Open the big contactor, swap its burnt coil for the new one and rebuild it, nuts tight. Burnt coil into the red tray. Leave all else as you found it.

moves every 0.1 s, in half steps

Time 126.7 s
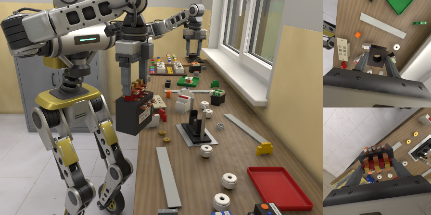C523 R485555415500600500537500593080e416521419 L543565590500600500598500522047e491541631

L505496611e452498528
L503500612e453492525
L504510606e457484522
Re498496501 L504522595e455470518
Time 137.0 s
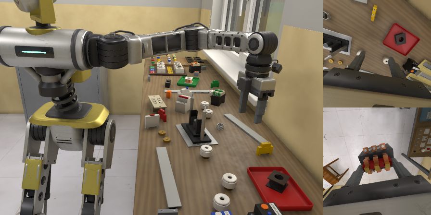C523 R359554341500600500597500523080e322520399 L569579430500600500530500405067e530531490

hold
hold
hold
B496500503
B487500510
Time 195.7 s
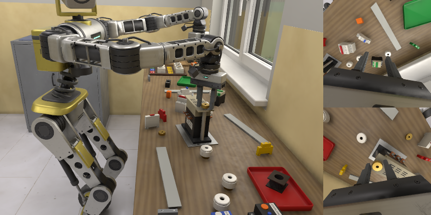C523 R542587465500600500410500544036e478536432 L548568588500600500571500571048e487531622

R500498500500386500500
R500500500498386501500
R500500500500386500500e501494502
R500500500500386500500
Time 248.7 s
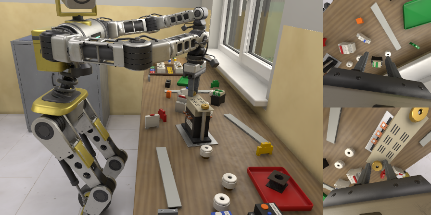C523 R534587498500600500459499409036e484538447 L548568588500600500571500571048e487532622

R500500500500388500500
R500500500500388500500
R500500500500388500500
R500500500500396500500e499496496
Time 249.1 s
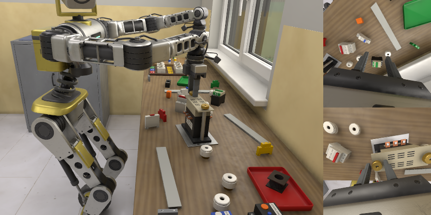C523 R534587498500600500538500408036e484538447 L548568588500600500571500571048e487532622

R500500500500434500500
R500500500500474500500
hold
R500500500502500499464
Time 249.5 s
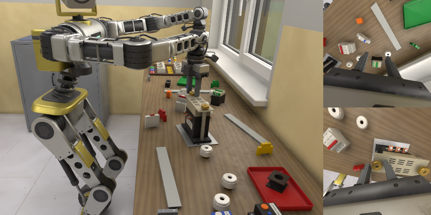C523 R534587498500600500556500417036e484537446 L548568588500600500571500571048e487532622

hold
hold
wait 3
R502500499500546500500
R502500499500592500500
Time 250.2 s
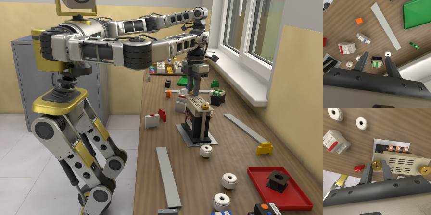C523 R534587498501600500546500411027e484537446 L548568588500600500571500571048e487532622

R500500500500612500500e503498501
R500500500500612500500
R500500500500612500500
R500500500500612500500
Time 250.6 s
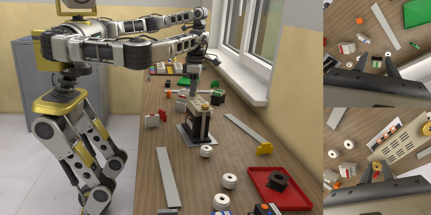C523 R534587498500600500467500406027e484537446 L548568588500600500571500571048e487532622

R500500500500612500500e503498501
R500500500500612500500
R500500500500612500500
R500500500500612500500e500500500
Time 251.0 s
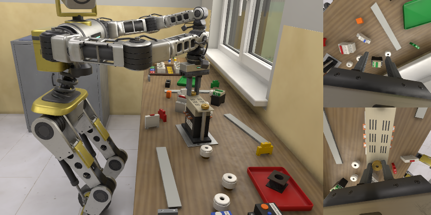C523 R534587498500600499409500459027e484538447 L548568588500600500571500571048e487532622

R500500500500612500500
R500500500500612500500
R502500499502612499500e502498499
R502500499502612499500
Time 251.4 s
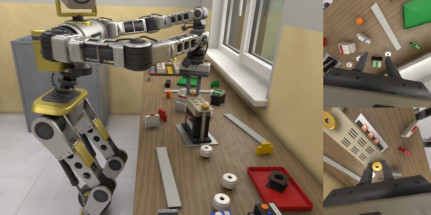C523 R534587498500600500408500539027e484538447 L548568588500600500571500571048e487532622

R502500499500612500500
R502500499500612500500
R502500499500612500500
R502500499500614500500e499496498
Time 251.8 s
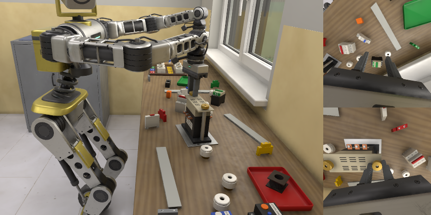C523 R534587498500600500465500594026e484539447 L547568588500600500571500571048e487532622

R502500499500614500500
R502500499500612500500
R502500499500612500500
R502500499500612500500
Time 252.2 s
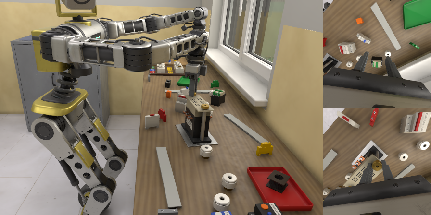C523 R534587498499600500545500589026e484539447 L548568588500600500571500571048e487532622

R502500499500612500500e499496498
R502500499500612500500
R502500499500612500500
R502500499500612500500
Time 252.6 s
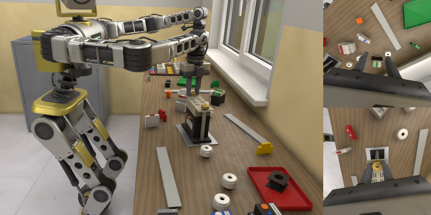C523 R534587498500600501596500529026e484539446 L547568588500600500571500571048e487532622

R502500499500614500500
R502500499500606500510
R502500499498566501500e501498504
R500500500498526501500
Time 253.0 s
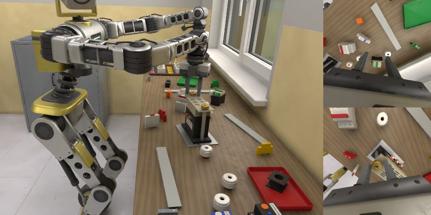C523 R535587498500600500592500461036e484540447 L548568588500600500571500571048e487532622

R498500501500504500500
hold
hold
hold
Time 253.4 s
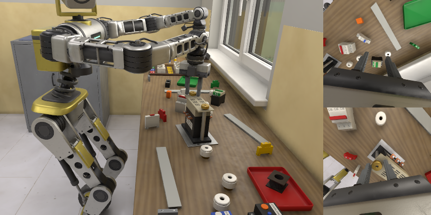C523 R534587498500600500591500459036e484540447 L548568588500600500571500571048e487532622

R500500500500454500500
R500500500500410500500
R500500500500390500500e499492498
R500500500500388500500
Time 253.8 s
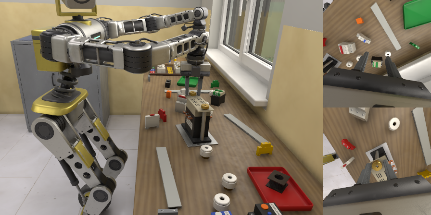C523 R534587498500600500600500510036e484539447 L548568588500600500571500571048e487532622

R502500499500388500500
R500500500500388500500
R498500501500388500500
R498500501500388500500e499494498
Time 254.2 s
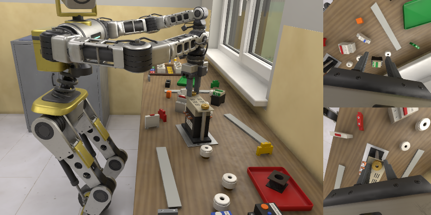C523 R534587498500600500561500579036e484539447 L548568588500600500571500571048e487532622

R500500500500388500500
R502500499500388500500
R500500500500388500500
R500500500500388500500e500498500
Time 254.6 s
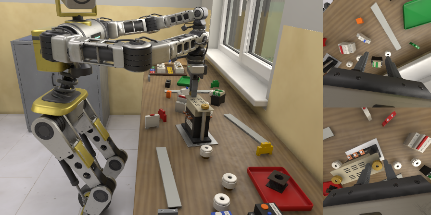C523 R534587498500600500484500599036e484539447 L548568588500600500571500571048e487532622

R500500500500388500500
R499500498500388500500
R500500500500388500500e499492498
R500500500500388500500
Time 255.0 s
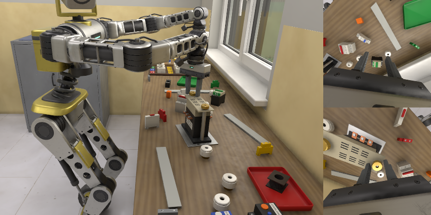C523 R534587498500600500417499556036e484538446 L548568588500600500571500571048e487532622

R500500500500388500500
R498500501500388500500
R500500500499388498500
R500500500499388498500e501494497
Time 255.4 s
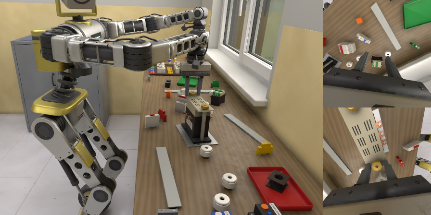C523 R534587498500600500403500477036e484538446 L548568588500600500571500571048e487532622

R500500500500388500500
R500500500500388500500
R500500500500388500500
R499500498500388500500
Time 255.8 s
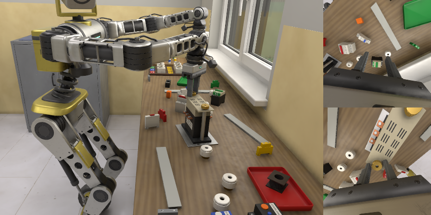C523 R534587498500600500450500413036e484538446 L548568588500600500571500571048e487532622

R499500498500388500500e499494498 Le500498500
R500500500500388500500
R500500500500388500500
R501500502500396500500
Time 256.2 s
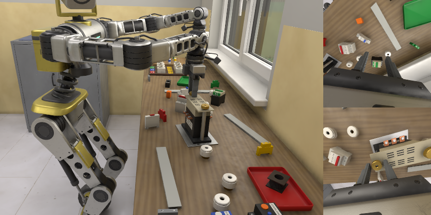C523 R534587498500600500529500404036e484537446 L548568588500600500571500571048e487532622

R500500500500434500500
hold
R500500500500496500500
R500500500500500500463
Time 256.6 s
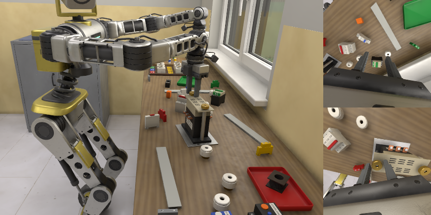C523 R534587498500600500556500417036e484538446 L548568588500600500571500571048e487532622

hold
hold
hold
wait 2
R500500500500546500500e501496497
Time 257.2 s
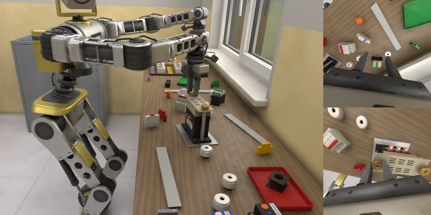C523 R534587498500600500556500417027e484538446 L548568588500600500571500571048e487532622

R500500500500592500500
R500500500500610500500
R500500500500610500500e499500498
R500500500500612500500
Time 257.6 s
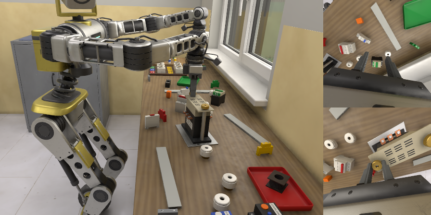C523 R534587498500600500487500401027e484538446 L548568588500600500571500571048e487532622

R499500498500614500500
R499500498500612500500e501498497
R499500498500612500500
R499500498500612500500
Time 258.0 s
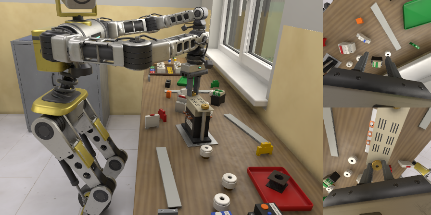C523 R534587498500600500419500442027e484537446 L548568588500600500571500571048e487532622

R499500498500612500500
R499500498500612500500e499500498
R499500498500614500500
R499500498500614500500
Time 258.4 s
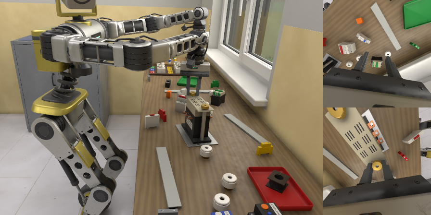C523 R534587498500600500402500520027e484538447 L548568588500600500571500571048e487532622

R497500499500612500500e499498496
R497500499500612500500
R497500499500612500500
R497500499500612500500
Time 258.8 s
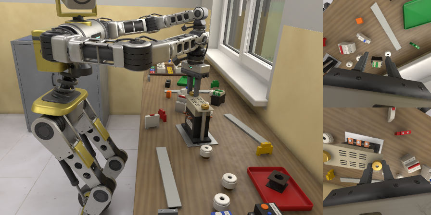C523 R534587498500600500448500585027e484538446 L548569588500600500571500571048e487532622

R497500499500612500500e499502498
R497500499501612502500
R497500499501614502500
R497502499501614502500e499498498
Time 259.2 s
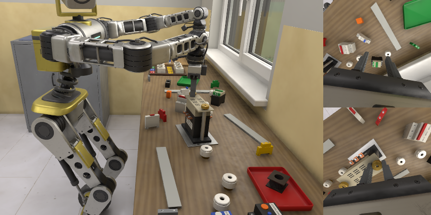C523 R534587498500600500526500597027e484539446 L548568588500600500571500571048e487532622

R497502499500614500500
R498502501500614500500
R499502498500606500500
R499500498500566500500
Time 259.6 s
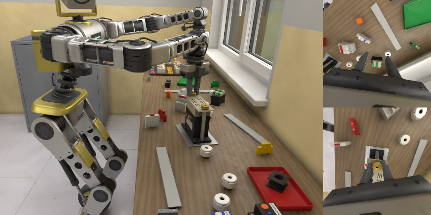C523 R534587498500600500587500549025e484539446 L548568588500600500571500571048e487532622

R499500498500526500500
hold
hold
R499500498500502500515
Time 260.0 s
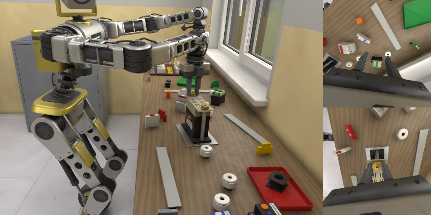C523 R534587498500600500592500539025e484539446 L548568588500600500571500571048e487532622

hold
hold
hold
hold
hold
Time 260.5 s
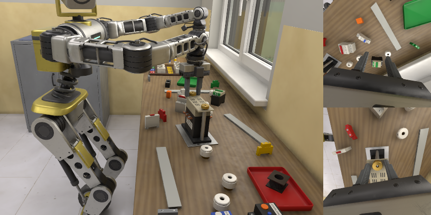C523 R534587498500600500593500538040e484540446 L548568588500600500571500571048e487532622

R501470497500486500500
R503440489500472500500
R507430462500464500500
R515440433500464500500e486462469
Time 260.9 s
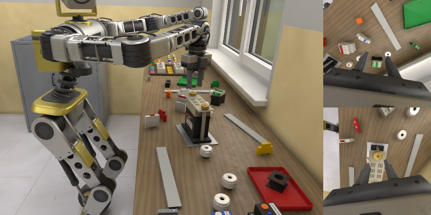C523 R535576493500600500583500556040e484535445 L547568588500600500571500571048e487532622

R523458411501464502500
R523476401500464500500
R523496401500464500500
R521512407500466500500
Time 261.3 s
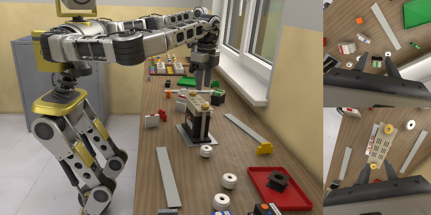C523 R540572472500600501566499575040e480531437 L548568588500600500571500571048e487532622

R515532435498466501500
R510542463498466501500
R504530486500478500500
R501512496
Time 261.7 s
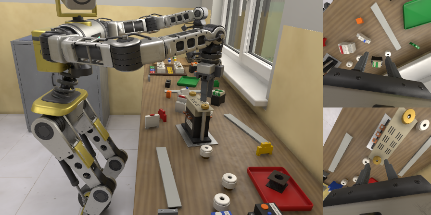C523 R542578465500600501551500586040e478535433 L548568588500600500571500571048e487532622

hold
hold
hold
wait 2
R500510500500486500500
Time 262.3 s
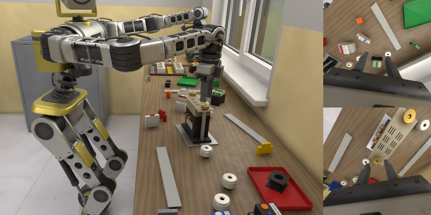C523 R542579465500600500550500587040e478535433 L548568588500600500571500571048e487532622

R500520500500472500500
R500524500500466500500
R500524500500466500500
R500528500500474500500
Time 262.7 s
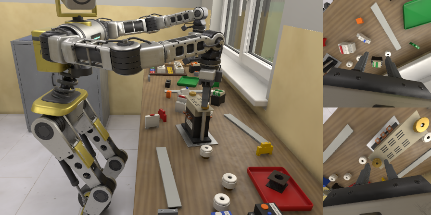C523 R542584465500600500528500596040e478537433 L548568588500600500571500571048e487532622

R500530500500478500500e499508498
R500520500499454498500e499500496
R500508500499424498500
R500500500500408500500
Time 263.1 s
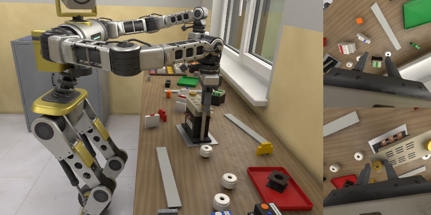C523 R542587465500600500488500599040e478538432 L548568588500600500571500571048e487532622

R500500500500404500500
R500500500500404500500
R500500500500404500500e503494501
R500500500500404500500
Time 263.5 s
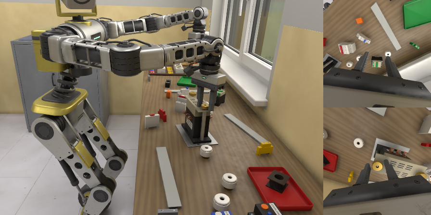C523 R542587465500600500426500568040e478538432 L548568588500600500571500571048e487532622

R500500500500410500500
R500500500500444500500
R500500500500478500500
hold
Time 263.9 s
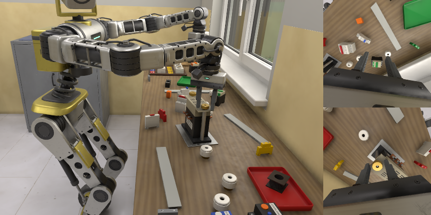C523 R542587465500600500408500539040e478538432 L548568588500600500571500571048e487532622

R500500500500500500460
hold
hold
hold
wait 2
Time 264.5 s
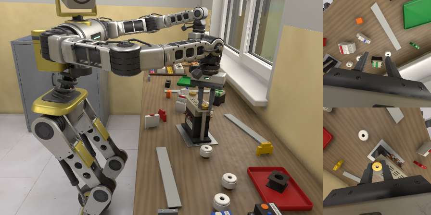C523 R542587465500600501408500539025e478538432 L547568588500600500571500571048e487532622

R502500499497544499500
R502500499498586501500
R502500499500604500500e500498500
R502500499499606498500
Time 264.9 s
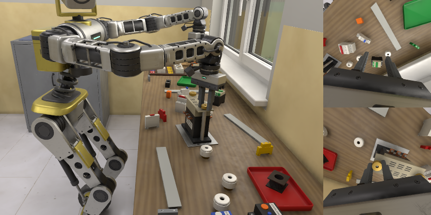C523 R542587465500600500436500577025e478538433 L547568588500600500571500571048e487532622

R502500499499606498500
R502500499500606500500
R502500499500606500500e500498500
R502500499500606500500
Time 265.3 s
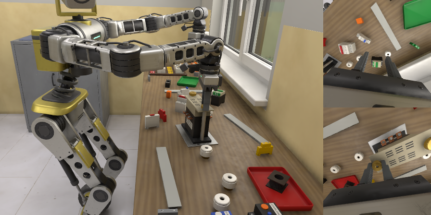C523 R542587465500600500508500600025e478539433 L547568588500600500571500571048e487531622

R502500499500606500500
R502500499500602500500
R502500499500578500500
R502500499500554500500e503494501
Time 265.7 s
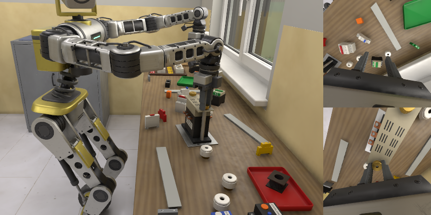C523 R542587465500600500569500573025e478540433 L547568588500600500571500571048e487531622

R502500499500540500500
R502500499498536501500
R502500499498536501500
R502500499500534500500
